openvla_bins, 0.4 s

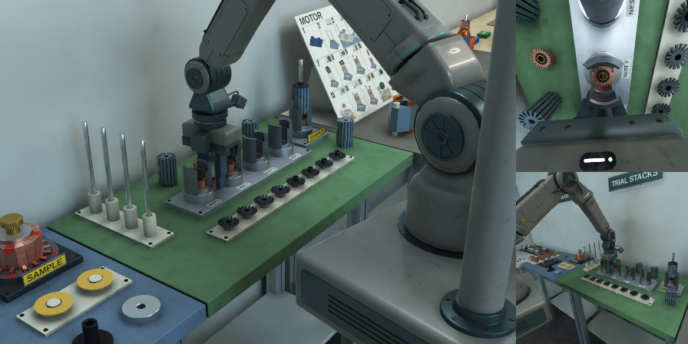R -91 16 1366, 2 91 42, 83 22 -51, 28. Camera 1407, -1 -90 -43

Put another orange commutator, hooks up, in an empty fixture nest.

127 105 117 128 128 128 41
